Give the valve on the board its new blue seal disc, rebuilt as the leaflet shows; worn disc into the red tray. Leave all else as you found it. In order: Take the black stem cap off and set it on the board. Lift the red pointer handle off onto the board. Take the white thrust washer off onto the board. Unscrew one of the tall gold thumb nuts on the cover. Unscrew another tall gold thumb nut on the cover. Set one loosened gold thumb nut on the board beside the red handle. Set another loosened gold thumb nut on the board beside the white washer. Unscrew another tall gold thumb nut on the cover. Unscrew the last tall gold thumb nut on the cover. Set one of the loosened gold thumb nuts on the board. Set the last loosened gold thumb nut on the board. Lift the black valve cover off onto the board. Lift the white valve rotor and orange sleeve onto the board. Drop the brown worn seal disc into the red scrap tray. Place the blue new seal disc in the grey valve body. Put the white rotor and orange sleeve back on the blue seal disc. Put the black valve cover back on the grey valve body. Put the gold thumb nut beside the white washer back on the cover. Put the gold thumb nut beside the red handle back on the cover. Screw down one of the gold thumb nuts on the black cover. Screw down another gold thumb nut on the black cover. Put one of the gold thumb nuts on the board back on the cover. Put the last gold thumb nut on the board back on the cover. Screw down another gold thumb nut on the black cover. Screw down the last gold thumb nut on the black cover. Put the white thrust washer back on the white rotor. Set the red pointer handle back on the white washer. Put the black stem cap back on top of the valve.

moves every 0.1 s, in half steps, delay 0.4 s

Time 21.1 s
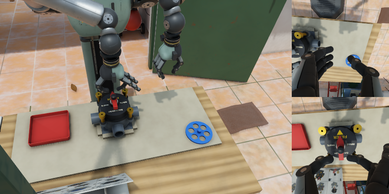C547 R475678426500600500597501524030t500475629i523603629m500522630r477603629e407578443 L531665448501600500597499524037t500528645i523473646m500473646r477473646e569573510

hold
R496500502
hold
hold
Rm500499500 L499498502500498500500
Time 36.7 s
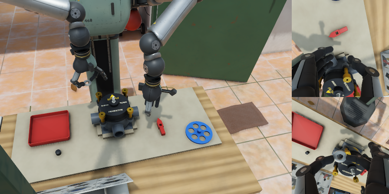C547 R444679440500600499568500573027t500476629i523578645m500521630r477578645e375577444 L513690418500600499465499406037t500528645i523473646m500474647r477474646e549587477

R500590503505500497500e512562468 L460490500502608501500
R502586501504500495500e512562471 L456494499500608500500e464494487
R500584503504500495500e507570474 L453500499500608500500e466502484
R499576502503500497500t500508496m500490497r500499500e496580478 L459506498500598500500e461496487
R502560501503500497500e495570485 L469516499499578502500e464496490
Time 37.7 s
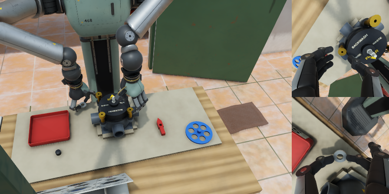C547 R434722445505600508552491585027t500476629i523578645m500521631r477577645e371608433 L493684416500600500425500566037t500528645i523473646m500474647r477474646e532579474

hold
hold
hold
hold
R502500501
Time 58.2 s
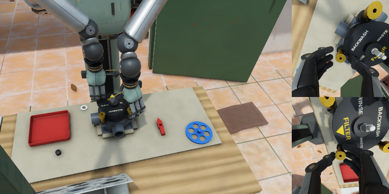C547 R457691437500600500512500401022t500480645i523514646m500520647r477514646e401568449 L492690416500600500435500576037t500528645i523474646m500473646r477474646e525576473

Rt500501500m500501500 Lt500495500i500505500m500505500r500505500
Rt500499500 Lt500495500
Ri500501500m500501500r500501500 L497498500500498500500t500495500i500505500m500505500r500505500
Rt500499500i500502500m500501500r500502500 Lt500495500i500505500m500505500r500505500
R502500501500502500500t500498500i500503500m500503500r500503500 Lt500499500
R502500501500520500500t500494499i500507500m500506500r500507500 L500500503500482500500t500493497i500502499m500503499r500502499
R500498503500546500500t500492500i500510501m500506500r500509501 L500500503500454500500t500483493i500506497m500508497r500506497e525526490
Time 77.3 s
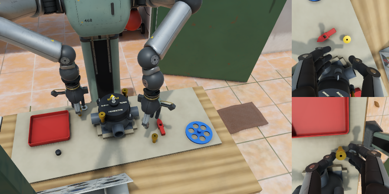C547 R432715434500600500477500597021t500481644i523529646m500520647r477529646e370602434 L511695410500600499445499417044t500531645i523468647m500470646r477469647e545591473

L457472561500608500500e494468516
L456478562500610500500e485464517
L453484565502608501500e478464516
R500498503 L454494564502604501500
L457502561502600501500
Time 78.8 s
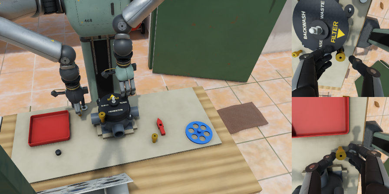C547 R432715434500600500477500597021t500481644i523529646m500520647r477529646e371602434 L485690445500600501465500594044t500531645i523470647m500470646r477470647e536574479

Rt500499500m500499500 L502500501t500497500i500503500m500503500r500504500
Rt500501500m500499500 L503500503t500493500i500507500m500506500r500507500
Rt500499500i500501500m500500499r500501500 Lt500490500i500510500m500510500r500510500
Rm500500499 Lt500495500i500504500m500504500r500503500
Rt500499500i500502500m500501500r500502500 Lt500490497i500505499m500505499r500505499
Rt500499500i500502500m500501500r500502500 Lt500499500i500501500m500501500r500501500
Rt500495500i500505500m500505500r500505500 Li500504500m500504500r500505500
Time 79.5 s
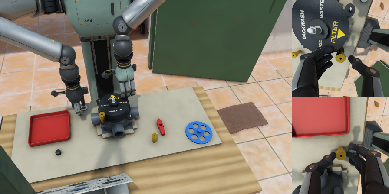C547 R432715434500600500477500597024t500480645i523529646m500521648r477529646e371602434 L485691445500600500465500594036t500528645i523474647m500474646r477474647e536574479

Rt500490500i500506500m500508499r500506500 L500500503500494500500t500502501i500504501
R500490503i500504500r500504500 L500500503500472500500t500499500i500501500m500501500r500501500
R502478501500502500500i500501500r500501500 L500500503500446500500t500485495i500506498m500507498r500506498
R503462500500512500500i500499500r500499500 L500498503500414500500t500476490i500510496m500511496r500510496
R505450497500526500500t500498500i500498500r500498500 L502498501500392500500t500477490i500510496m500512496r500510496e517518493
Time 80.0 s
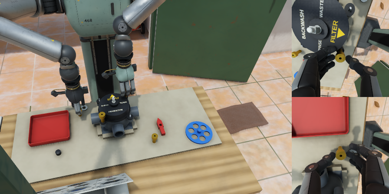C547 R432715434500600500477500597028t500478645i523532646m500523647r477532646e371602434 L485691445500600500465500594026t500523644i523479646m500479646r477479646e536574479

R511442494500552500500i500497500r500497500 L503498500498382499500i500508497m500515495r500508497
R519442487499576502500i500497500r500497500 L506498500498380499500t500482492i500504499r500504499
R526446483499594502500i500497500r500497500e513480503 L506498500498380499500t500485494i500501501m500514496r500501501
R533450478499606502500i500497500r500497500e518484500 L506498502500382500500t500488495i500498501m500512497r500498501
R537452476499612502500e524490497 L506498502500380500500t500491497i500496502m500510498r500496502
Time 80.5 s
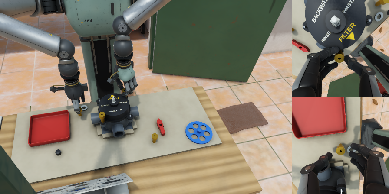C547 R432708433500600500486500599043t500469645i523535646m500530647r477535646e369598436 L484691445499600501418499557020t500517643i523489644m500479646r477489643e539578478

R538454475499612502500e530490497 L505498504500380500500t500494498i500495502m500508498r500495502e512518495
R538456475500614500500e538474502 L505498507498380499500t500496499i500495502r500495502
R539460473500614500500e540472503 L503500505498380499500t500497499i500496501m500506498
R541464469499614502500e546476503 L503500505500378500500t500497499m500505499r500497501
R543472469499612502500e548486500 L502500504500382500500i500498501m500506499
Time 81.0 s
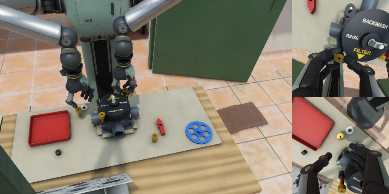C547 R440692427500600500575500566044t500469645i523531647m500530647r477531647e373593436 L485691444499600500419499441021t500517644i523490644m500479647r477490644e544585476

R546480466499614502500e551498494 L500500506501380498500i500499500
R546488466500612500500e554498497 L500500506501382498500t500494498m500506498
R547496464497610500500e555506495 L500500503500380500500
R546502466497606500500e552520490 L499500504500378500500t500493498i500501500r500501500e503508497
R537516474498586499500 L499500504500380500500t500492498m500507499e496496499
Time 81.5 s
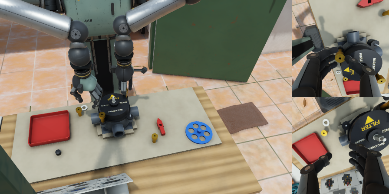C547 R451683418499600500594501466044t500468645i523530647m500530647r477531647e385587437 L485691445500600499517499402022t500520645i523485646m500480647r477486646e547590474

R526526483498562499500 L499500504498380499500t500491497i500502499m500507498r500502499
R514532491499534502500 L497500503498380499500i500501500e500506497
R504530498500514500500 L497500503500382500500t500494498m500507498e496494499
R500522503498504499500 L497500503500382500500r500499500
R497512500 L497500503500380500500t500495499e500508497
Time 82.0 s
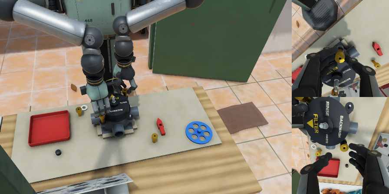C547 R462684410500600501536501407044t500468645i523530647m500530647r477531647e396590435 L485691445500600500593500462021t500519644i523485645m500480647r477486646e547591474

R499504502 L499500502500382500500i500499500e496494502
L499500502500384500500
L499500502498402499500t500495499
L500500500500428500500e503510497
L500500500500460500500t500496499m500506499r500499501
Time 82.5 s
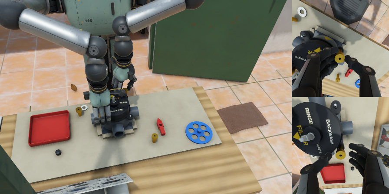C547 R464691408500600500520500402044t500468645i523530647m500530647r477531647e398596433 L485691445500600500567499575022t500519644i523486645m500480647r477486645e547591474

hold
L499500502500498500500
Lt500497499i500499500m500505498
Rt500502500i500498500m500498500r500498500 Lt500498499m500504499
R499500502t500505500i500495500m500495500r500495500 Lt500499500m500501500
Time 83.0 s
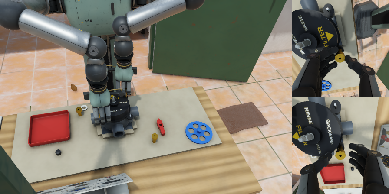C547 R464691408500600500520500402044t500468645i523530647m500530647r477531647e398596433 L485690445500600501506499600022t500519645i523485645m500480647r477485645e548593473

Rt500509500i500492500m500492500r500492500 Lt500501500m500499500
R496500502t500511500i500489500m500489500r500489500 L499500502498500499500r500499500
Rt500505499i500498500m500498500r500498500 Lt500501500i500499500m500499500r500498500
Rt500517495i500491498m500491498r500491498 Lt500501500i500498500m500499500
Rt500500499i500498500m500498500r500498500 L502498501500504500500t500503500i500496500m500497500r500496500
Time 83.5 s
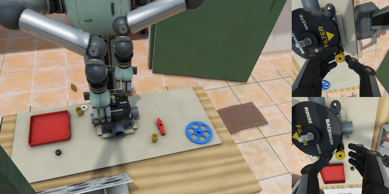C547 R464691408500600500520500402039t500471645i523528647m500528647r477528647e398596433 L485690445500600501505499600023t500520645i523485645m500479647r477485646e548593473

Rt500503500i500498500m500498500r500498500 L502498501500528500500t500507500i500492500m500494500r500492500
R500498500500494500500t500513495i500495498m500492497r500495498 L499498502500556500500i500492501r500491501
R500498500500472500500t500525489i500489496m500486495r500489496 L499500502500586500500i500493501m500497500
R499498502500446500500t500525488i500489496m500486495r500489496 L499500502502608501500e492482503
R500498500500416500500t500523490m500485496 L500498503502618501500
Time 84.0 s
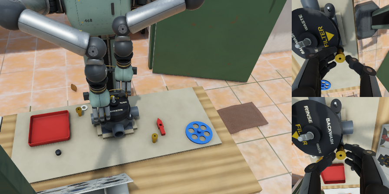C547 R463692408500600500520500402025t500479644i523518646m500521647r477518646e398596433 L485691445500600501509499600028t500522645i523482646m500477647r477482646e547593473

R501496498501394498500t500520492i500497500r500497500e514474512 L500498503500618500500e490478505
R503496497501384498500t500516494i500501501m500485496r500501501 L502500501500618500500
R503498500501380498500t500512496i500503502m500487497r500503502 L500498500502620501500e490480505
R503498500501380498500t500509497i500504502m500489498r500504502 L500498500500620503500
R503498503500378500500t500506498i500505502m500490498r500505502e520470517 L500498503499620502500e489478506
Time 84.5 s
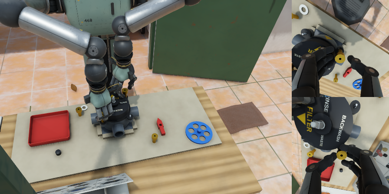C547 R463692409499600500564501423022t500483643i523508642m500523647r477508642e399594434 L485691445501600500584499554037t500528645i523474646m500473647r477474647e546589474

R503498503500378500500t500504498i500505501m500492498r500505501 L500498503500620500500
R502498504501380498500t500502499i500505501m500493498r500505501e522472517 L500498503500618500500e485478505
R499500504501378498500t500502499i500504501m500494499r500504501 L500498503500620500500
R499500504500380500500t500505498m500493498 L500498503500620500500
R499498502500386500500t500508497i500499500m500492498r500499500e525476520 L500498503500616500500e486482507
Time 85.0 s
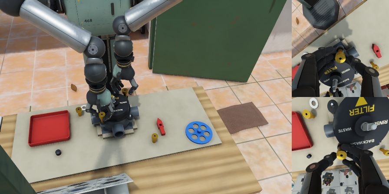C547 R463691408500600499594500533023t500481645i523513645m500522647r477513645e403584438 L485691445500600500579500439037t500528645i523474646m500473647r477474647e542582476

R499498502500386500500t500510497i500497499m500492498r500497499e518486513 L499498502500616503500
R497498503500386500500e509496505 L500498503502616501500
R499498504501386498500m500491497e506500500 L500500503500614500500
R499498504503386500500t500508498e504502498 L499498502499614502500
R496498505500388500500t500507498i500501501m500492498r500501501e504504498 L499498502499612502500
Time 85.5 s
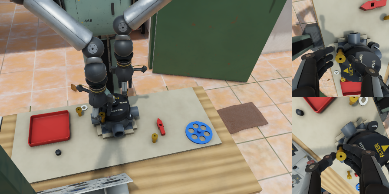C547 R464692408500600499513501599021t500481644i523515645m500521647r477515645e407578443 L485690445500600500481500402037t500528645i523474646m500473647r477474647e539576478

R496498505500386500500t500506498m500493498e504502501 L500498503500614500500
R496498505500386500500t500506498m500494498e504504498 L497498503500614500500
R496500505500388500500t500505498i500501500m500495499r500501500e501506496 L497498503500612500500
R495500503503388500500t500504499i500501500m500496499r500501500e503504497 L499498502500612500500e493496499
R495500503503388500500i500502500r500502500e504504498 L499498502500612500500
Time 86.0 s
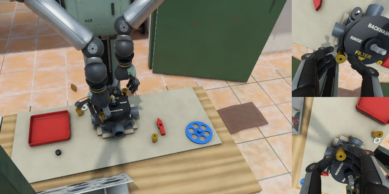C547 R464691408500600500419500559021t500481645i523514646m500520647r477514646e408577444 L485691445499600500405500470037t500528645i523474646m500473647r477474647e534571480

R495500503500388500500i500501500r500501500e500508494 L499500502500612500500e507510495
R495500503500388500500t500507498e501506496 L497498503500604500500
R495500503500386500500t500509497i500499500m500496499r500499500e506502500 L499498502502586501500
R495500503500396500500e509498502 L499498502500558500500
R493500502500412500500e506504500 L497498503500528500500
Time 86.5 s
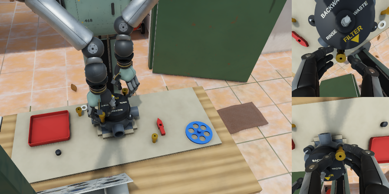C547 R464691408500600500409501459022t500479645i523516646m500519647r477516646e408577443 L485691445500600500427500568037t500528645i523474646m500473647r477474647e531569481

R494498500500438500500t500507498 L499498502500508500500
R493500499500470500500t500506498
Rt500505498 L499498502
R494498500500500500500i500501500r500501500
hold
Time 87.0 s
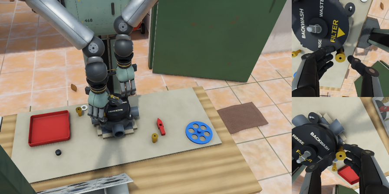C547 R464691408500600500469500405022t500481645i523515646m500520647r477515646e409576444 L485691445500600501465499594037t500528645i523474646m500473647r477474647e530568481

hold
Rm500496499 Lt500498500i500501500m500502500r500502500
Rt500502500m500498500 L496498502t500495500i500504500m500505500r500505500
Rt500499500m500501500 Lt500494500i500505500m500506500r500506500
L497500500t500495500i500505500m500506500r500506500
R494500500t500499500i500501500m500501500r500501500 Lt500495500i500505500m500506500r500505500
R497500500500506500500i500502500m500501500r500502500 L499500502500494500500t500497499i500501500m500502499r500502499
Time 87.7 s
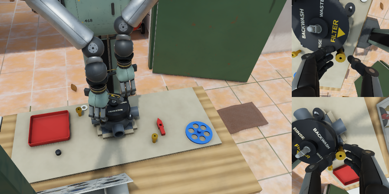C547 R464691408500600500477500403022t500480645i523516646m500520647r477516646e409576444 L485691445500600501464499593034t500527645i523475646m500475647r477476647e530568482

R499498502500528500500t500498500i500503500m500503500r500503500e492520485 L499498502500472500500t500487496i500505499m500506498r500506498
R502498501499556502500t500494499i500507500m500506499r500507500e478536473 L499498502500446500500t500479491i500509497m500511496r500510496
R500500500499584502500t500493500i500508501m500505500r500508501e472550465 L499500502500416500500t500479491m500512496e534532485
R499500502500608500500t500495500i500507501 L500500500498392499500t500482493i500507498m500514496r500507498
R500500503500618500500t500498500 L501498498498380499500t500487495i500502500m500513497r500502500
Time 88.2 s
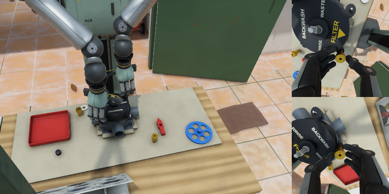C547 R464691408500600501468501405026t500477645i523517646m500522647r477518646e407577443 L485691445500600501456499590024t500521645i523481646m500479647r477483646e530568481

R502498501499618502500r500502500 L503498500498378499500t500490496i500499500m500511497r500499501
R502498501499618502500 L503498500500380500500t500492497i500497501m500510497r500497501
R502498504499620502500i500501500 L504498501500380500500t500495499i500496502m500509498r500496502
R502498504499614502500e497522492 L503500503500384500500t500496499i500496501m500508498r500496501
R500498503499614502500 L502500504500384500500t500497499i500497501m500507498r500497501
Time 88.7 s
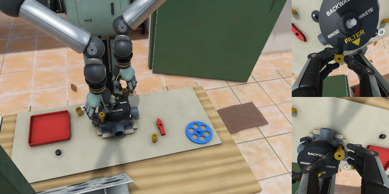C547 R463692408500600500404500472037t500472645i523526647m500526647r477525647e401588436 L484691445500600500401500516021t500517644i523489644m500478647r477491644e538576478

R500498503500614500500e497520492 L500500503501386498500t500497499i500497501m500506499r500497501e508520491
R500500503500618500500 L500500503501382498500m500507499
R499498502499620502500e501520493 L500500503498380499500i500499500m500507498
R500498503499618502500e503510497 L499500504498382499500t500495499
R500498503499618502500e503502500 L499500504500380500500t500496499m500506498
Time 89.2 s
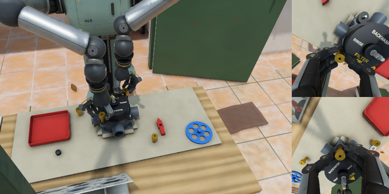C547 R464692408500600500431500572036t500472645i523526647m500526647r477526647e398594434 L485691445499600500441499419022t500520645i523484646m500480647r477487645e543582476

R500498503500618500500e504498501 L499500504500382500500
R500498503500620500500e506500500 L500500503501380498500e500510494
R499498502499620502500e507498501 L497500503501380498500
R499498502499618502500e506504500 L497500503500382500500t500494498i500501500r500501500
R500498503500616500500e503502500 L497500503500382500500
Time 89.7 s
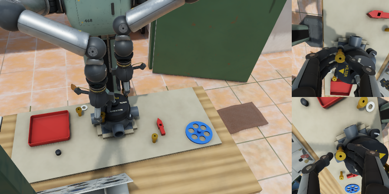C547 R464692408500600500535500594036t500472645i523526647m500526647r477526647e397596433 L485691445500600499547499412022t500520645i523483646m500480647r477485646e546588475

R500500503500620500500e501504498 L497498503500380500500t500493498
R499498502499618502500e506498500 L497498503498382499500e501510496
R497498503499618502500e504504498 L497500503498380499500e500508497
R497498503499620502500e504500501 L497500503498380499500t500494498e494494500
R497500503500618500500 L497500500500382500500e497494500
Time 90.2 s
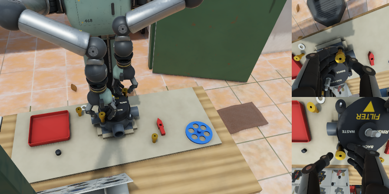C547 R464691408500600500598500521036t500472645i523526647m500526647r477526647e398596433 L485691445500600500600500493022t500520645i523484646m500481647r477486646e547591474

R499498502498616499500e500508497 L497498500500382500500t500495499i500499500
R499498502499598502500e503502500 L497498500500402500500r500499500
R499498502500576500500 L499500502500424500500
R500498503500544500500 L499500502498456499500
R499500502500516500500 L497500500498484499500t500496498m500504499
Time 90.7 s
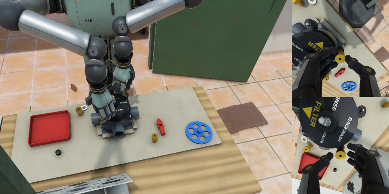C547 R464692408500600500553500415036t500472645i523526647m500526647r477526647e398597433 L485691445501600501541499591022t500520645i523484646m500480647r477486646e547592473

Lt500496499m500505499
L499500502499500502500
Lt500494498m500506499r500501500
Li500501500
hold
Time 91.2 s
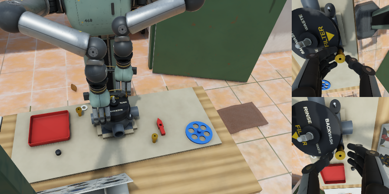C547 R464692408500600500519500402036t500472645i523526647m500526647r477526647e398598432 L485691445501600501506499600022t500520645i523483646m500480647r477486646e547594473

hold
R497498503
Lt500496499i500499500m500505499r500499500
Lm500504499
hold
Lm500505498
hold
Rt500503500i500497500m500496500r500497500 Lt500498499m500503499
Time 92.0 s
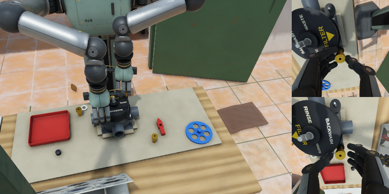C547 R463692408500600500520500402036t500472645i523526647m500526647r477526647e397598432 L485691445500600500506500600022t500520645i523483646m500480647r477485646e548594473

Rt500505500i500495500m500494500r500495500 Lt500499500m500500501
Rt500505500i500495500 Lt500501500m500499500
Rt500505500i500495500m500494500r500495500 Li500499500m500499500r500499500
Rt500505500i500495500r500495500 Lt500501500i500498500m500499500r500498500
R499498502t500503499i500499499m500498499r500499499 L499498502t500501500m500498500
R499498502500488500500t500512495i500495498m500493497r500496498e506492502 L499498502500512500500t500505500i500495500m500495500r500495500
R499498502500462500500t500520491i500491497m500488496r500492497 L499498502500538500500t500508500i500493501m500494500r500490501
R499498502500432500500t500521491i500491497m500487496r500491497 L500498503500568500500t500506500i500493501m500496500e493488502
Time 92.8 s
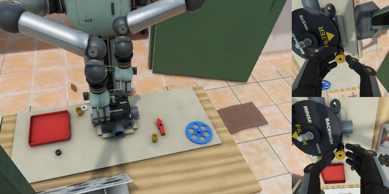C547 R463692408500600500520500402026t500477645i523521647m500521647r477521647e397598432 L485691445500600500506500600025t500522645i523483646m500479647r477485646e548594473

R499498502498404499500t500521491i500491497m500485495r500491497 L500498503500596500500
R500496500500388497500t500519493i500495499m500484495r500495499e512474511 L499498502500612500500t500501500r500497500e489480504
R500498500501382498500t500516494i500498500r500498500 L499500502500618500500
R500498500500380500500t500512495i500501501m500486496r500501501 L502498501500620500500i500499500e490478505
R502498501500380500500t500508497i500503502m500488497r500503502 L502500501502620501500
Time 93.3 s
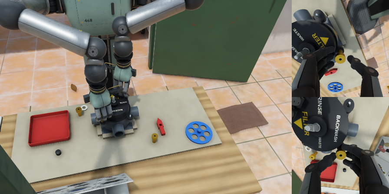C547 R463692408500600500562500422021t500482643i523510643m500521647r477510643e398595433 L485691445500600500551500586037t500528645i523475647m500474647r477475647e547592473

R500498503500382500500t500505498i500505502m500489497r500505502e519472514 L500498503502618501500e490480505
R500498503502380501500t500503499i500505502m500490498r500505502 L500498503500620500500
R500498503502382501500t500501500i500505501m500492498r500505501 L500498503499618502500e486478507
R499498504501382498500 L500498503499618502500
R497498503501382498500e520474517 L499498502500616500500
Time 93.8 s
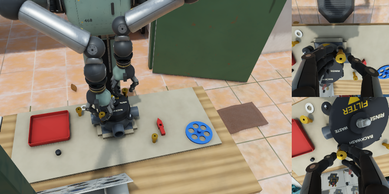C547 R463692408500600500598500521021t500483644i523511644m500522647r477511644e401586437 L485691445500600500600500492037t500529645i523474647m500474647r477474647e544586475

R499498502500382500500t500504499m500491497 L499498502500618500500
R499498502500384500500t500505498i500499500m500490497r500499500 L499498502500618500500
R497500503501386498500t500506498e513490509 L500498503500614500500e483480507
R497500503501388498500r500498500e506498502 L499498502500612500500
R497498503501388498500i500499500m500491498e504500501 L499498502500614500500
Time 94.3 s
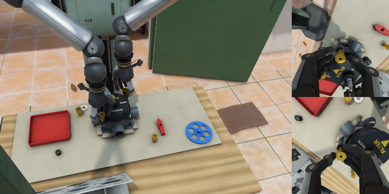C547 R463691408500600500523500597022t500481645i523515646m500521647r477516645e406579442 L485691445500600500536500407037t500529645i523474647m500474647r477474647e541580477

R496500505500388500500m500492498e504504498 L499498502500612500500
R496500505500386500500e501508496 L499498502499612502500
R496500505500386500500t500506498m500493498r500501500e501506496 L499498504502614501500
R495500503501386498500i500501500m500494498e506502500 L499498504500616500500
R495500503501386498500e504504498 L497498503500614500500
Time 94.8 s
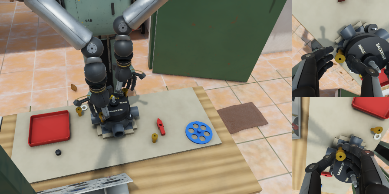C547 R464691408501600500426500568021t500480645i523514645m500519647r477514645e408577444 L485691445500600500436500423037t500529645i523474647m500474647r477474647e537574479

R495500503500386500500e502510494 L499498502500612500500
R495500503500388500500t500509498i500499500m500494498r500499500e505506497 L497498500500614500500e493496499
R495500503500388500500t500510497m500493498e506504500 L497498500500614500500
R495500503500388500500 L499500502502612501500
R492500503500404500500t500509497e507502501 L497498503502596501500
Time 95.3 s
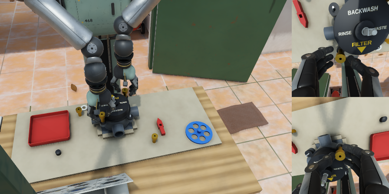C547 R464691408501600500405501468022t500479645i523515645m500518647r477515645e407577444 L485691445500600500402500520037t500529645i523474647m500474647r477474647e531569481

R493500502500424500500t500507498m500494498r500501500e495514488 L497498503500576500500
R492500501502456501500t500506498i500501500 L499498502500546500500
R492500501500484500500t500505498m500494498e498510493
R494500500499498502500t500504498i500502500r500501500
R494500500t500506498i500501500
